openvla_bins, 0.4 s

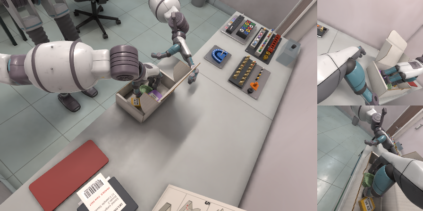R -54 -69 767, -8 58 81, 67 -57 48, 60, tips 22 17 153, 30 96 155, 6 98 155. L 46 -155 807, -62 77 -13, -77 -58 25, 119, tips 22 44 130, 30 -160 130, 5 -160 132. Base. Camera 1498, 18 -50 -85

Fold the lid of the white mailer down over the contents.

136 105 89 128 128 128 127 128 129 128 128 129 128 128 128 128 128 128 128 128 128 128 255 128 128 128 128 128 128 128 128 128 128 128 128
